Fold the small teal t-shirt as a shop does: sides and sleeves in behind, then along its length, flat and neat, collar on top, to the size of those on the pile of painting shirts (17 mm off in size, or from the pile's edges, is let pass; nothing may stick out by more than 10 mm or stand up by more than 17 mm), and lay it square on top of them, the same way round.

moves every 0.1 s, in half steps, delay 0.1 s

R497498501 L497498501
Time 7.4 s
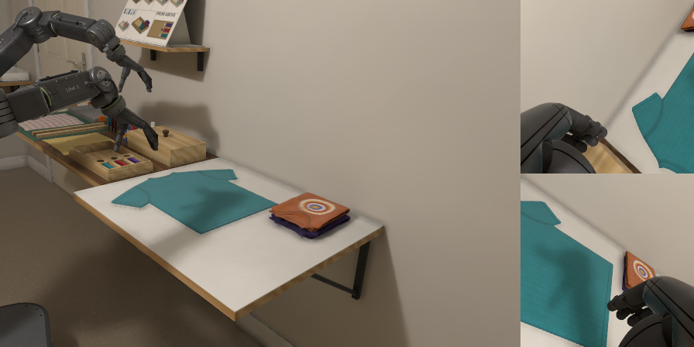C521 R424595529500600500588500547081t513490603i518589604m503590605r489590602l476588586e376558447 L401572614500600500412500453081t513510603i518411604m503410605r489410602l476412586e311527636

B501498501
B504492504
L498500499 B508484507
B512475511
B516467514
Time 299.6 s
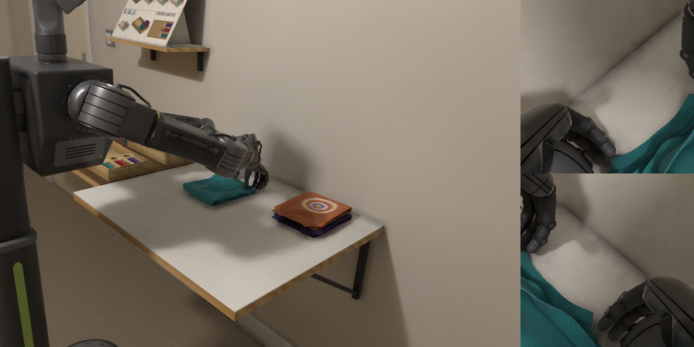C521 R505648600485599504561507579033t513517604i518562606m503562605r490562603l477564592e486589506 L484649625504599484424493436038t513486604i517436605m504435605r489435602l477434592e393590596

R500494500 L500490500
R500488500 L501482503
R501480503502500501500 L501474503
R501476503 L501470503
R502474501 L499470497
R500474500498500499500 L497474490501500503500
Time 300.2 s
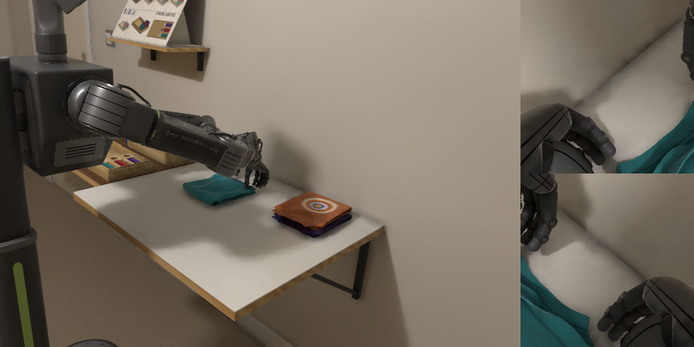C521 R505646601484599504561506579033t513517604i518562606m503562605r490562603l477564592e486588506 L485646626504599484424493436038t513486604i517436605m504435605r489435602l477434592e393589596

R497478497496500499500 L493480480502500505500
R496482494493500495500 L490484475503500508500
R495486492493500495500 L489488472
R495490492493500495500 L491492473504502506500
R496492494495500496500 L493496480
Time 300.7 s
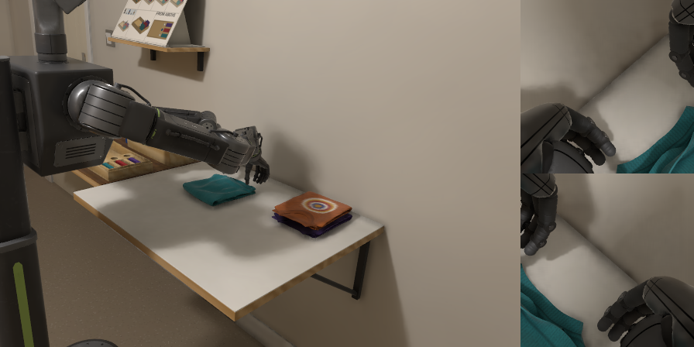C521 R505642600486599502561508579033t513517604i518562606m503562605r490562603l477564592e487586507 L484642623502599486424492435038t513486604i517436605m504435605r489435602l477434592e391588598

hold
hold
R497498497
hold
hold
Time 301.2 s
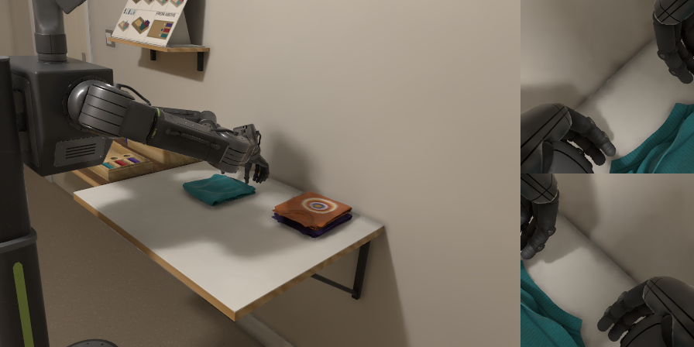C521 R505641600488599499561508578033t513517604i518562606m503562605r490562603l477564592e487586507 L483642621500599487424491436038t513486604i517436605m504435605r489435602l477434592e391588598

R499502497499498502500 L497500497t500503500i500497500m500498500r500497500l500497500
R498504499499498504500 L496504494498500499500t500504500i500496500m500496500r500496500l500496500
R498508499498498506500 L492508493499502497500t500504500l500496500
R498510499498498506500 L491510490
R498514499498498506500 L490512492499502497500
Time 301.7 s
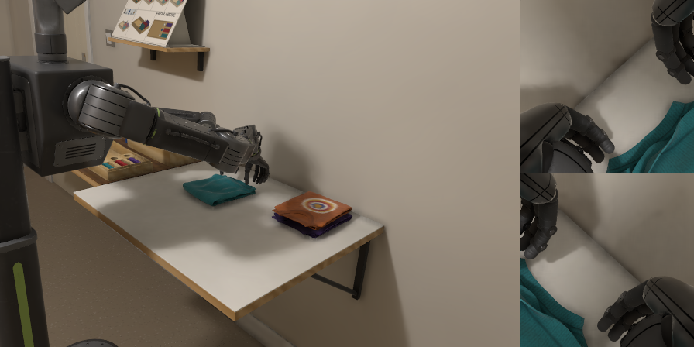C521 R505643600486599498561510579033t513517604i518562606m503562605r490562603l477564592e487586507 L483643620500599487423492436045t513489604i517432605m504432605r489432602l477430592e390589598

R498514499 L492514493499502497500
R498518499499498504500 L494516493
R498518499 L496518494e501500498
R499520497 L495520496e504502495
R499520497 L496520499
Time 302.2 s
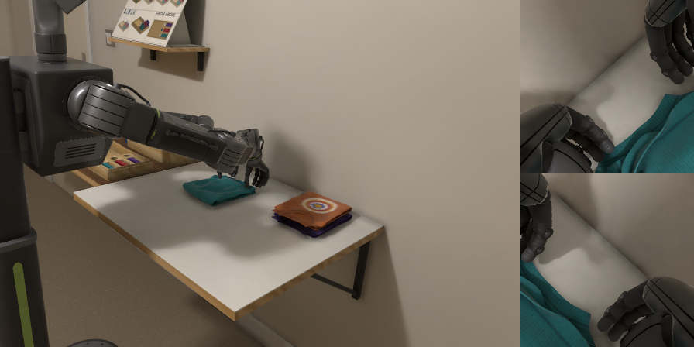C521 R505646600483598497559513580033t513517604i518562606m503562605r490562603l477564592e485587509 L482646619501599486423492437046t512490604i517432605m504431605r489431602l477429592e389590598

R499522497 L498520499
R497520497 L500520500
R497518497501500498500 L501518498
R499514497 L500516500
hold
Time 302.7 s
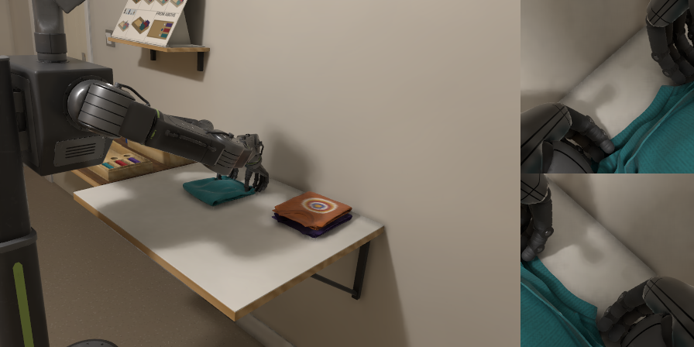C521 R505650600483599497559513580033t512517604i518562606m503562605r490562603l477564592e484588510 L482650619501599486423492437046t513491604i517432605m504432605r489431602l477429592e389591597

Lm500499501
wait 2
Lt500498500
R497506497t500504501i500494500m500496501r500494500l500496500 L497508497t500494500i500505500m500504501r500505500l500505500
R496506494t500504500 L495508496499500502500
R494506493497502501500t500505500i500494500m500495500r500494500l500496500 L493508495i500505500m500504501r500505500l500505500
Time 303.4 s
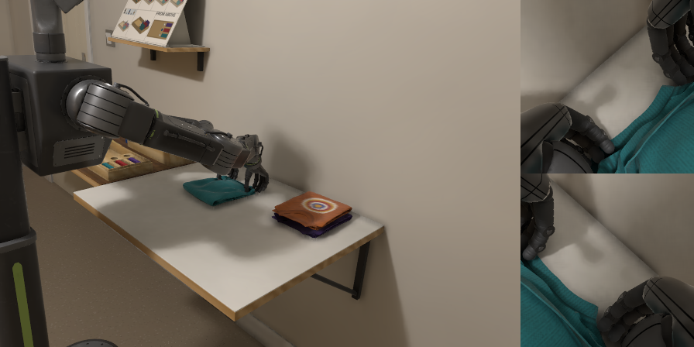C521 R505650600484599497559512580031t512517605i518561606m503561605r490561603l477563592e483589510 L482650619502599486423493437045t512491604i517433605m504433605r489432602l477430592e390591597

R495506492497502503500t501506500i500494500m500495500r500494500l500495500 L491508495497500503500t500495500i500505500m500504501r500505500l500505500
R495506492496500505500i500494500m500495500r500494500l500495500 L491508495497500503500t500495500i500505500m500504500r500505500l500505500
R495506492493500506500t500505500i500494500m500495500r500494499l500495500 L489508494496500505500i500505500m500504500r500504500l500505500
R495506492493500508500t500506500i500493500m500495500r500494499l500494500 L489508494496500505500t500495500i500505500m500504500r500504500l500505500
R493506491491500507500t500506500i500493500m500494500r500494500l500494500 L489508494496500505500i500505500r500504500l500505500
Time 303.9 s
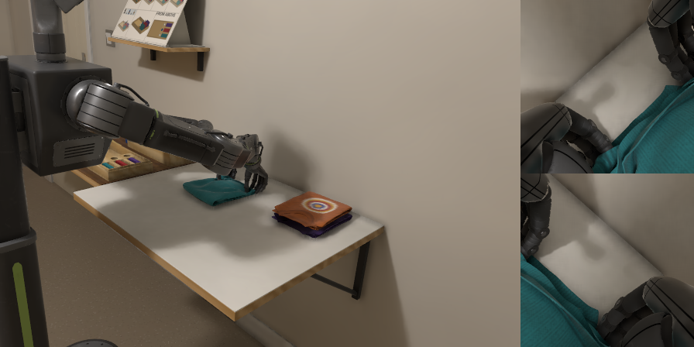C521 R504650599481598495559515579018t512522605i518552606m503553606r490551602l477556592e483589510 L481650618500599485423491437033t512486604i517441605m504440604r489440602l476439592e390591597

R495506492491500507500t500506499i500492499m500494499l500494500 L490508492494500504500t500495500i500505500m500503501r500504500l500505500
R494506493491500507500t500507499i500492498m500494499r500495500l501494500 L490508492493500506500i500505500m500503501r500504500l501505500
R496506494493500508500t499507499i500492498m500494499r500494500l501494500 L490508492493500508500t500496500i500505500m500503501r500504500l501506500
Rt499501500m500495500r500494500l500494500 L490508492490500509500t500495500i500505500m500504501r500505500l500505500
R497504497m500494500l500494500 L489508494490500509500i500506500r500505500l500505500
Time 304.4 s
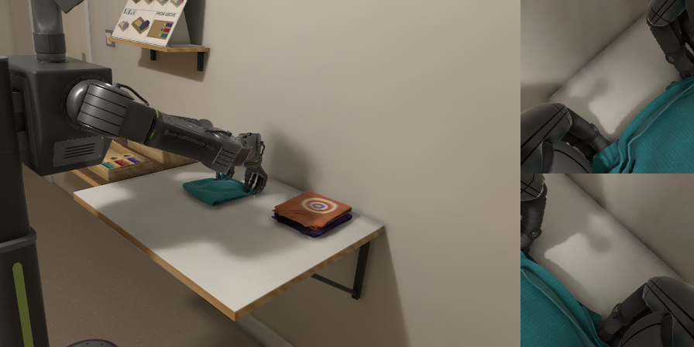C521 R503650598476597490558522578005t513527605i519543606m503547606r490543603l477546592e482588512 L480650617497598482423486438023t513482604i517448606m504444604r489446602l477447592e390591597

Rm500494499 L491508495490500509500t500494500i500506500m500503501r500505500l500505500
Ri499497499m500493499 L491508495490498509500t499494500i500507500m500503501r500505500l500505500
Rt501520494i498492497m501495497 L493508495493498508500t499497500i500507499m500503501r500505500l500505500
Rt503535484i497484492m501492494 Li500508498m499503501r500506500l500506500
Rt506544474i497478487m502488492 L495508496497500503500m499503501r501506500l500505500
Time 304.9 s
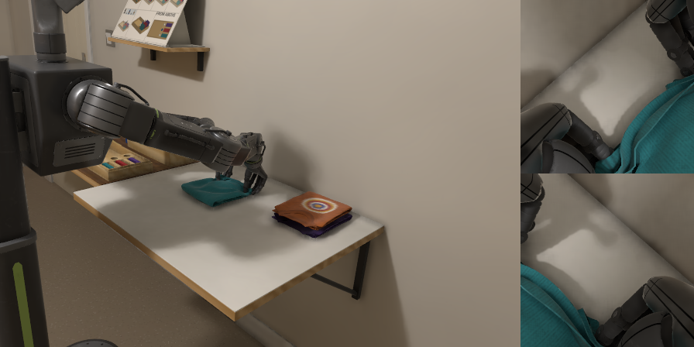C521 R503650598475596489558524578003t513526605i518540605m503541606r490539603l477540592e482587512 L479650616492597476424478439015t513481605i518455606m504450604r489453602l477455592e392590596

Lm500504501r501506499
Rm502488493 Lm500504501r500506499
Rt506542474i497476486 Lm500504501
Lm500504500
Lm500504500
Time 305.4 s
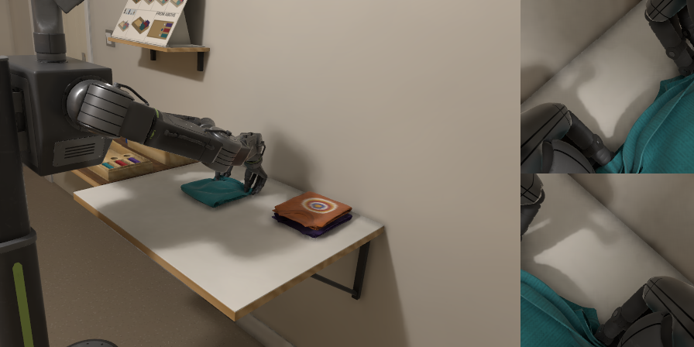C521 R503650597475596489558524578000t514528605i518541605m504542605r490539603l477540592e482587512 L478650616490596475424476439013t513484606i518460605m503457605r489460603l477460592e392590596

Lt500483497i499505498m500501499
Lt502467490i498513494m501505497r501501500
Lt504455479i497520488m501508494
Lt505454475i497522486m501510494
Lt505456476
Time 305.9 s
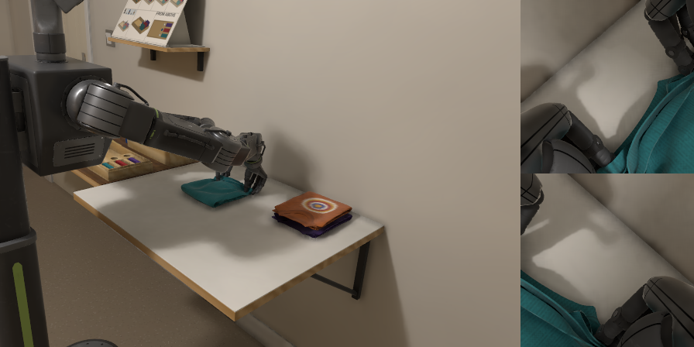C521 R502650597475596489558524578000t514529605i518541605m504542606r490539603l477540592e482587512 L478650616490596474424476439005t514478605i518461605m504460604r489460603l477460592e392590596

hold
R499504497 Li496523486m501510494
R499500497 L498502499t505457476m501511494
R498490495503502499500 L496494499503500499500m501511494
R495478492505502498500 L493484495504498495500m501512494
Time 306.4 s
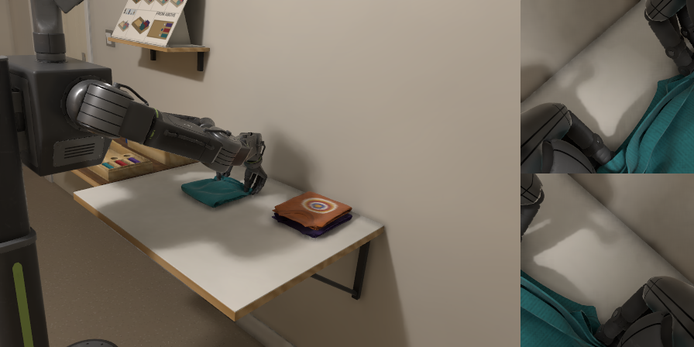C521 R502650597475596489558524578000t514529605i518541605m504542606r490539603l477540592e482587512 L478650616490596474424476439004t514476605i518460605m504460605r489460603l477460592e392590596

R492464488508502495500 L490470492505498493500
R488452487508502495500e532488461 L487460489505498491500t505457475
R487444484510502495500e533484463 L487452489506498489500m502512493
R487444484510502495500 L487452489506498489500
R489450485508502497500 L489454489504498491500
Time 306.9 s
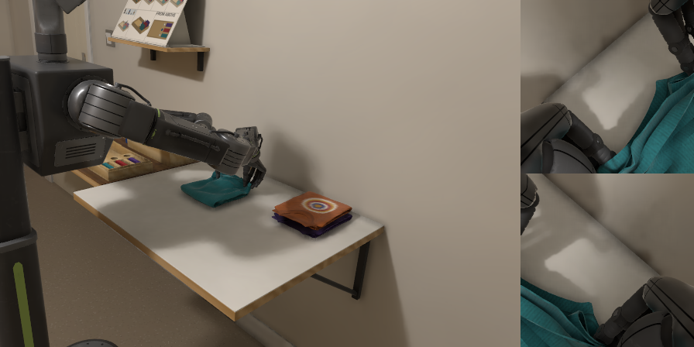C521 R501643596478597495560518578000t514530605i518542606m504541605r490539603l477540592e487586506 L477644615495597478424482437003t514475605i518459605m503460605r489460603l477460592e387590600

R490458488508502497500 L490464492503498493500
L493476495
hold
hold
hold
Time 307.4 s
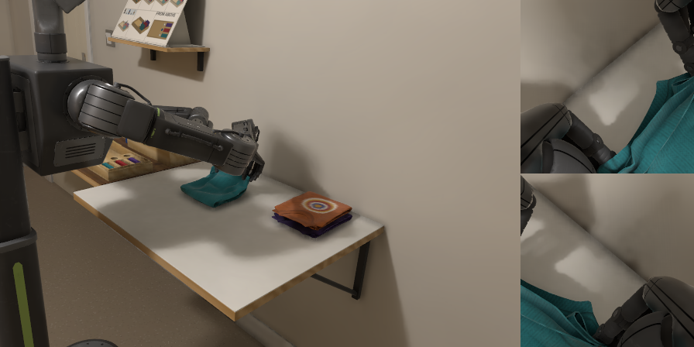C521 R500637594480598499561513578000t514530605i518542606m504541605r490539603l477540592e491585501 L476639614499598479424486436003t514475605i518459605m503460605r489461603l477460592e382589602

hold
hold
hold
R500498500
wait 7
R495492496503500499500 L497490497503500499500
R494482493504500495500 L495482496504500495500
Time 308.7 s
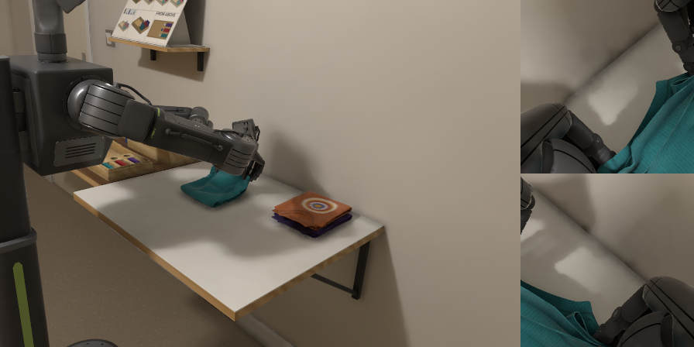C521 R500637594480598499561514578000t514530604i518542606m504541605r490539603l477540592e491585501 L476639614499598479424486436003t514475605i518459605m503460605r489461603l477460592e382589602

R491472490507500494500 L494472493507500492500e487490512
R491464490508500490500 L491464490510500491500
R489456489511500489500 L491458490511500489500
R487452489512500490500 L491454490512500490500
R488448487513500488500 L491450490513500488500
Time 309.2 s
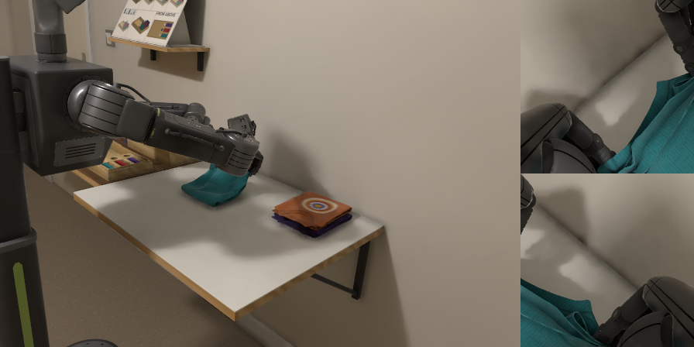C521 R499631593485599504561506579000t514530604i518542606m504541605r490539603l477540592e493584497 L475633613504599485424494436003t514475605i518459605m503460605r489461603l477460592e379588605

R488444487513500488500 L490446492514500486500
R490442488514500486500 L492444493514500486500
R489440489516500487500 L494442493515500484500
R490440492516500487500e513482482 L496442494514500486500
R492440493516500487500 L497444497514500486500
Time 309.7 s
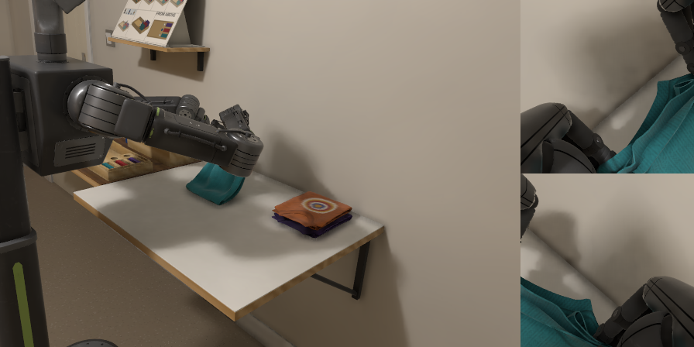C521 R497620592494599513562493578000t514531604i518543606m504541605r490539603l477540592e496582492 L474623612514599494424507436003t514475605i518459605m503460605r489461603l477460592e375586607

R494442493514500486500 L496446499514500486500
R496444494514500486500 L498448499514500486500
R497450497513498488500 L499450497513500488500
R499454497513500488500 L500456500511500489500
R498460499510500491500 L500462500510500491500
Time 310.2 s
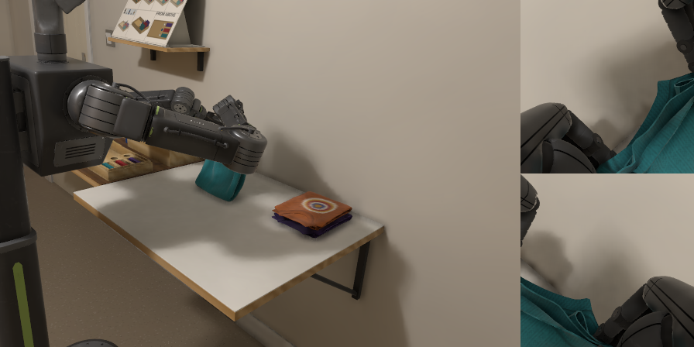C521 R497609591503597523560480577000t514531604i518543606m504540605r490539603l477540592e498579489 L474613612522597503425519437002t514474605i518459605m503460606r489461603l477460592e372585609

R498466499507500492500 L500468500507500492500
R496478499 L498478499507500494500e499490504
R498486499503500497500
hold
L499498497
